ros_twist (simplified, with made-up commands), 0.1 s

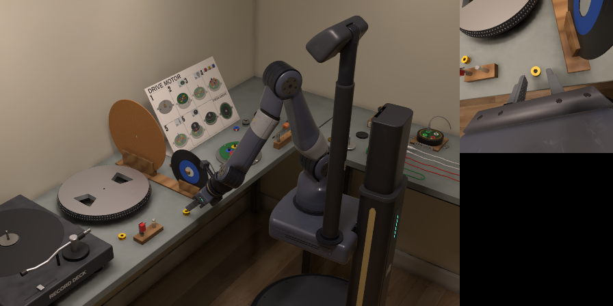R 384 284 53, 67 1 -74, 2 -100 0, 42. Base. Camera -624 1637 1261, 46 -72 -51, -84 -54 0

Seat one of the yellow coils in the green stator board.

twist: {linear: {x: 0.048, y: 0.013, z: -0.061}, angular: {x: 0.00, y: 0.00, z: 0.00}}
gripper: {position: 0.042}
cmd_vel: {linear: {x: 0.000, y: 0.000}, angular: {z: 0.00}}
